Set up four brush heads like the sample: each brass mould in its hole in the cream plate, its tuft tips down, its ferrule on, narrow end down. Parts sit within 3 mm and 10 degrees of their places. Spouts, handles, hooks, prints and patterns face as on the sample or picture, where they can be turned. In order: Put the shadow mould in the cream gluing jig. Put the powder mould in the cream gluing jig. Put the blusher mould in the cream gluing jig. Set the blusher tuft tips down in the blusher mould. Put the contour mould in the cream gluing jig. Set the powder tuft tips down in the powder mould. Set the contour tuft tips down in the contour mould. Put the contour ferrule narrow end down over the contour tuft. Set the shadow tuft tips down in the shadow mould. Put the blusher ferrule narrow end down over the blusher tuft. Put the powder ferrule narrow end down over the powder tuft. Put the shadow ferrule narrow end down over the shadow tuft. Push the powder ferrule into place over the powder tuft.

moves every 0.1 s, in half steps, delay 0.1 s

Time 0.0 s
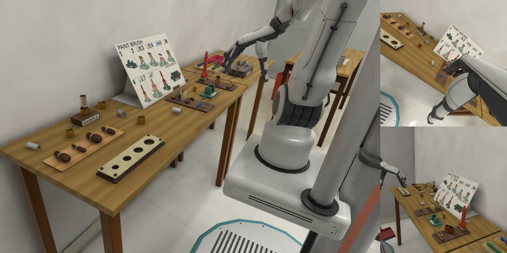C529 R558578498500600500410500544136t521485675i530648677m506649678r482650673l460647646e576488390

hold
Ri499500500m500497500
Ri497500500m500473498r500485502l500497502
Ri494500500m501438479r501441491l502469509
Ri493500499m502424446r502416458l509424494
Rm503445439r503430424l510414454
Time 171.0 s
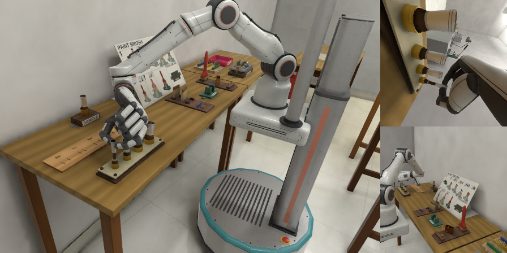C529 R450610404460543419589497454001t525549654i526580657m509563590r485561580l469559573e528525499

Rt500501500i500499500r500499500
Rt500499500i500501500r500500499
Rt500499500r500500499
Rt501498499i500502499
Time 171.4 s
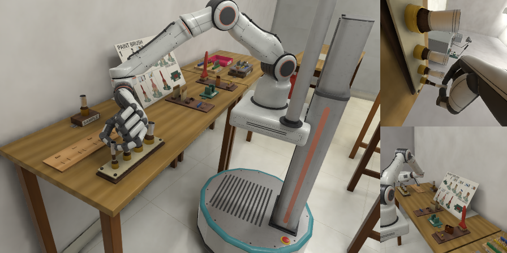C529 R450611404460543419589497454003t525548655i526581657m509563590r486560580l469559573e528526499

Rt501497500i500502500
Rt500494500i499507499m500499502r500499502l500499502
Rt499491501i499511500m500499508r500496504
Rt499494500m500498510r500498508l501497507
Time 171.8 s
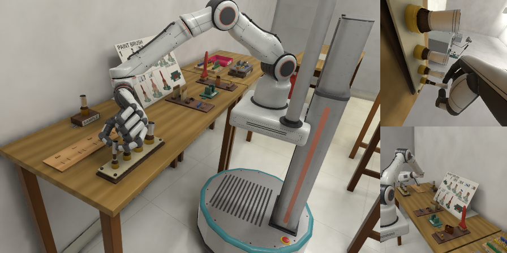C529 R450611404460543419589497454010t525544655i525586657m509563591r486560581l469558573e528526499

Rt499498500m500499510r500499506l501499505
Rm500500507r500500504l501499503
Rm500501505r500500503l501498504
Rr500500503l501498504
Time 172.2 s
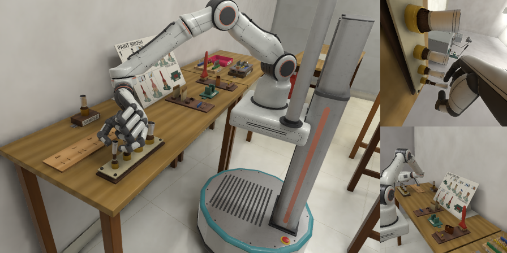C529 R450611404460543419589497454017t524540655i525594657m509561603r486558588l469556579e528526499

Rr500500503
Rr500500503l501500502
Rr500500503l500501502
hold
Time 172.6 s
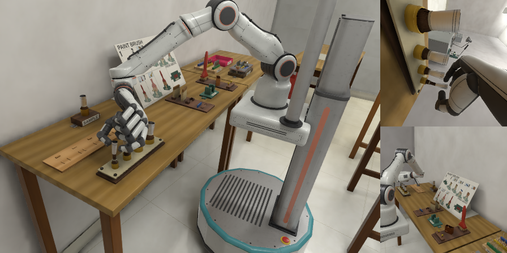C529 R450611404460543419589497454017t524540655i525594657m509562605r486557592l470555583e528526499

hold
hold
hold
R503496500
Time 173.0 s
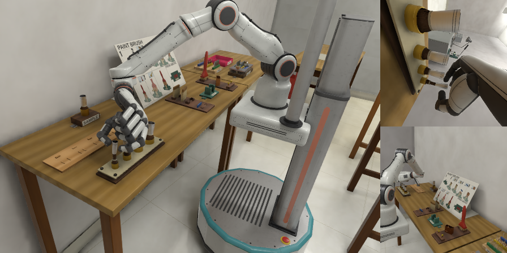C529 R450611404460543419589497454017t524540655i525594657m509562605r486558594l469555584e528526499

Rt500503500i500497500
R501498499t500505500i500494500
hold
Ri500494500
